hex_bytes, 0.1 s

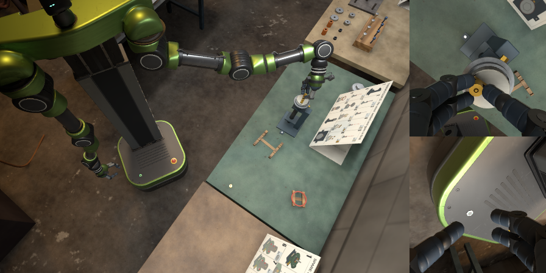R -644 1638 464, 47 84 26, 22 -40 89, 29, tips 0 -24 145, 12 23 147, -12 23 146. L 475 1018 667, 0 100 0, 5 0 -100, 8, tips 0 14 145, 12 -12 146, -12 -11 146. Base. Camera 2042, -2 92 40, 100 2 0

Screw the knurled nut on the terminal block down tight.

800800800800800800C558008008008008008008008008007FE80B7FE7E58045D3E52800800800800800800800800800800800800
